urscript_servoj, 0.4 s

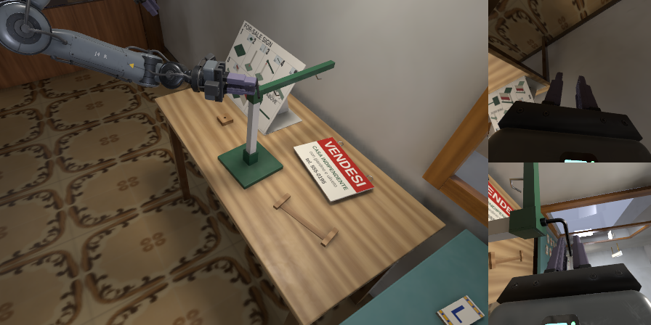R joints -47 25 0 109 53 4 123, 296 -538 350, 80 -60 -1, 2 2 100, 16. L joints -54 50 -2 130 -6 -42 18, 259 329 249, 50 -3 -86, 51 82 27, 28. Torso joints 631. Base. Camera -38 -1130 790, 32 60 -74, 89 -45 3
servoj([-0.8124, 0.4409, -0.0067, 1.9016, 0.9225, 0.0708, 2.1446]) # right
rq_move(211) # right
servoj([-0.9363, 0.8700, -0.0297, 2.2606, -0.0994, -0.7301, 0.3225]) # left
rq_move(179) # left
set_torso([0.631])
set_base([0.000, 0.000, 0.0000])

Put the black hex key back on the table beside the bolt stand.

servoj([-0.8329, 0.4696, 0.0051, 1.8948, 0.8922, 0.0892, 2.1865]) # right
rq_move(217) # right
servoj([-0.9359, 0.8711, -0.0284, 2.2605, -0.1029, -0.7301, 0.3264]) # left
set_base([0.000, 0.000, 0.0001])
